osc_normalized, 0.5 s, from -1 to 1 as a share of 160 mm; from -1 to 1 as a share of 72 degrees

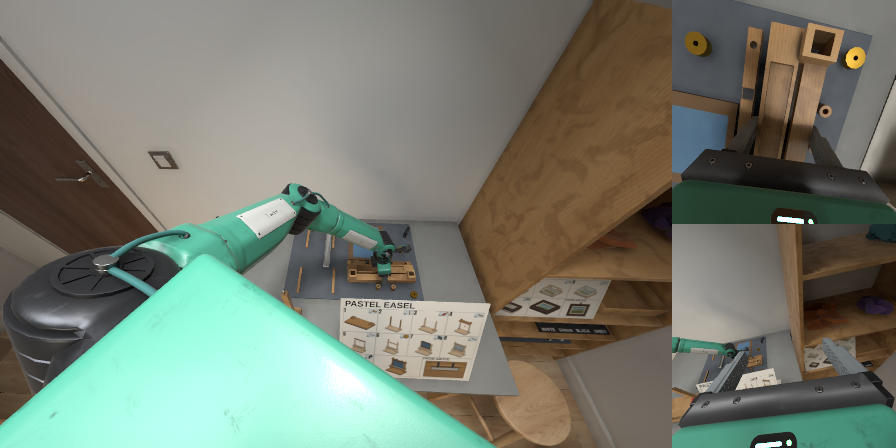R 440 -360 676, 82 38 -43, 43 -90 2, 110. L 632 133 44, 9 -15 -99, -86 -52 0, 71. Base. Head 32 50. Camera 121 39 933, 54 34 -77, 53 -85 0

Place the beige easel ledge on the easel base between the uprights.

[0.000, 0.000, 0.000, 0.000, 0.000, 0.000, -1.00, -0.013, -0.015, 0.615, 0.016, 0.033, 0.223, -0.10, 0.000, 0.000, 0.000, 0.000, 0.000]
